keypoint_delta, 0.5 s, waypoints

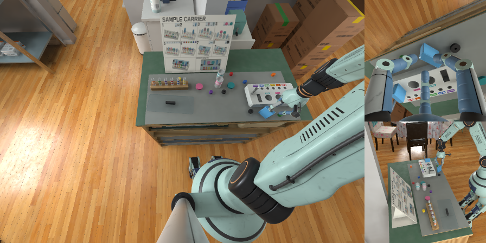R 494 567 290, 0 100 0, -64 0 77, 35, tips 0 -26 147, 22 13 146, -22 13 146. Base. Camera 1493, 0 93 36, 100 0 0

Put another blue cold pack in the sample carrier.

R500542497502500497498500504i500500500m500500500 B500500500
